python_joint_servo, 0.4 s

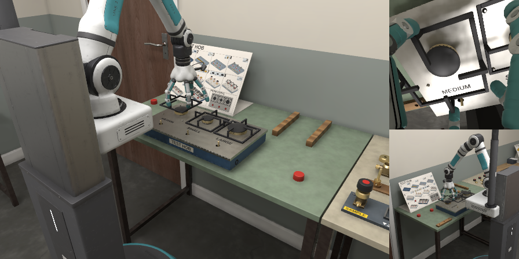R joints -7 20 123 0 37 169, 489 51 130, 0 0 -100, -95 -31 0, 124, tips 0 -74 147, 89 -29 145, 37 50 147, -43 60 146, -91 -30 144. Torso joints 695. Base. Camera -418 -760 632, 68 57 -47, 63 -77 -3
arm.servo_j([-0.119, 0.342, 2.152, -0.004, 0.647, 2.951])
arm.gripper.move(0.124)
arm.move_thumb(0.000, -0.074, 0.147)
arm.move_index(0.089, -0.029, 0.145)
arm.move_middle(0.037, 0.050, 0.147)
arm.move_ring(-0.043, 0.060, 0.146)
arm.move_little(-0.091, -0.030, 0.144)
torso.move(0.695)
base.move(0.000, 0.000, 0.000)

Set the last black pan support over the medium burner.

arm.servo_j([-0.119, 0.409, 2.153, -0.003, 0.579, 2.951])
arm.gripper.move(0.109)
arm.move_thumb(0.000, -0.066, 0.147)
arm.move_index(0.090, -0.029, 0.145)
arm.move_middle(0.037, 0.051, 0.147)
arm.move_ring(-0.039, 0.048, 0.147)
arm.move_little(-0.090, -0.029, 0.145)
